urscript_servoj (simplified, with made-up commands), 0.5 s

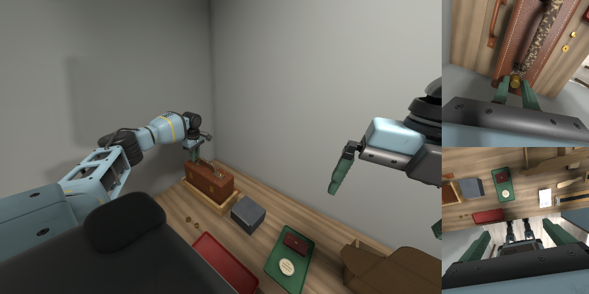R joints 126 20 -81 98 -63 103 -96, 360 -44 468, 0 0 -100, 0 -100 0, 110. L joints 90 59 -79 59 84 -90 -85, 513 558 210, 0 0 -100, -99 -11 0, 26. Torso joints 509. Base. Camera 95 56 658, 67 53 -51, 62 -78 0
right: servoj([2.1917, 0.3437, -1.4200, 1.7167, -1.0929, 1.7893, -1.6813])
right: rq_move(0)
left: servoj([1.5676, 1.0323, -1.3765, 1.0228, 1.4720, -1.5649, -1.4811])
left: rq_move(195)
set_torso([0.509])
set_base([0.000, 0.000, 0.0000])

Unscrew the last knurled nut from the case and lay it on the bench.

right: servoj([2.1897, 0.3434, -1.4212, 1.7155, -1.0936, 1.7888, -1.6826])
left: servoj([1.5700, 1.0315, -1.3844, 1.0207, 1.4745, -1.5607, -2.6095])
